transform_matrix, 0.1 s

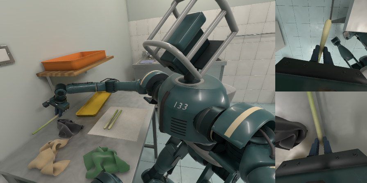R 606 -561 880, 37 -31 -88, 66 -58 48, 15. L 408 219 906, 0 0 -100, -76 -65 0, 15. Base. Camera 382 339 1330, -34 -84 -42, -90 42 -10
right matrix: 0.657 0.656 0.371 0.606 0.754 -0.581 -0.306 -0.561 0.015 0.481 -0.877 0.880; gripper: 0.015
left matrix: 0.647 -0.762 0.001 0.408 -0.762 -0.647 -0.001 0.219 0.001 0.000 -1.000 0.906; gripper: 0.015
base: 0.000 0.000 0.000

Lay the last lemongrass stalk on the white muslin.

right matrix: 0.656 0.624 0.425 0.605 0.754 -0.550 -0.358 -0.560 0.010 0.556 -0.831 0.891; gripper: 0.010
left matrix: 0.647 -0.762 0.001 0.408 -0.762 -0.647 0.000 0.219 0.001 -0.001 -1.000 0.906; gripper: 0.010
